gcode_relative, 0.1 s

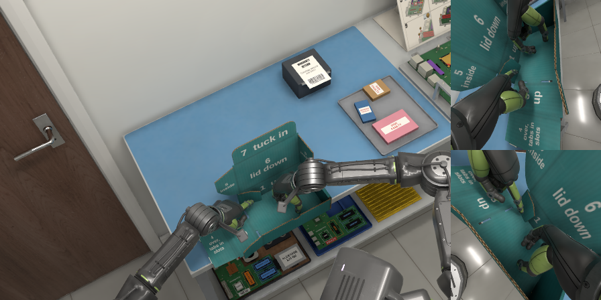R 485 31 872, -17 -12 -98, 80 56 -21, 31, tips 14 24 124, 24 70 125, 6 70 125, -10 40 66, -22 39 59. L 457 204 867, -9 8 -99, -74 66 12, 0, tips 32 -82 89, 22 -141 100, 6 -40 64, -10 -37 59, -22 -37 55. Base. Camera -195 181 2231, 56 -1 -83, -20 -97 -13

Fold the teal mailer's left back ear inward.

T1 G91 G1 X0.0 Y0.0 Z0.0 A0.0 B0.0 C0.0 S39.4
T2 G91 G1 X-4.0 Y12.4 Z-1.4 A-0.4 B-0.8 C-2.6 S0.0
T2 M100 (index) 1.7 -2.0 -2.8
